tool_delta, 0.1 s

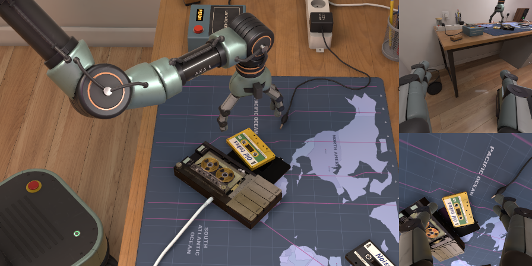R 69 1070 999, 2 100 3, 93 -3 36, 107, tips 0 -63 146, 12 62 147, -12 61 147. L -471 1059 1667, 84 28 -46, -49 4 -87, 126, tips 0 75 145, 12 -74 147, -12 -74 147. Camera 1137, -3 75 67, 100 4 0

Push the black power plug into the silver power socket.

R502517500499502518484t500507500i500489500m500489500 L500500500500500500500
